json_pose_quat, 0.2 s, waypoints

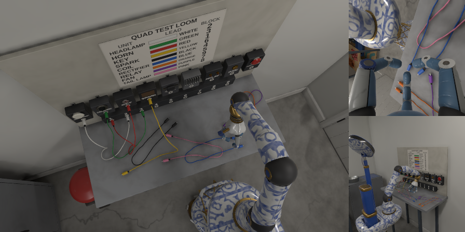R 400 -23 111, -49 11 -86, 84 -19 -51, 26, tips 0 -21 133, 19 11 133, -18 11 132. Base. Camera 256 315 1225, 30 -10 -95, -31 -95 0
{"arm": {"position": [0.400, -0.023, 0.111], "rotation": [0.205, -0.754, -0.603, 0.164], "gripper": 0.026, "thumb": [0.000, -0.021, 0.133], "index": [0.019, 0.011, 0.133], "middle": [-0.018, 0.011, 0.132]}, "base": [0.000, 0.000, 0.000]}

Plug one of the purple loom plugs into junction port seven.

{"arm": {"position": [0.415, -0.040, 0.103], "rotation": [0.227, -0.798, -0.536, 0.152], "index": [0.019, 0.011, 0.132]}}
